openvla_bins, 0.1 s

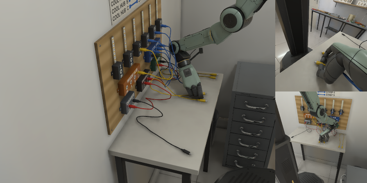R 309 20 1407, 42 76 50, -2 56 -83, 0, tips 23 44 127, 25 69 129, 8 53 77, -14 50 69. Base. Camera 780, -6 -85 -53

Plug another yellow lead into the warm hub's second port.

127 124 125 128 128 128 0 128 125 130 128 131 130 128 128 127 128 128 127 128 128 128
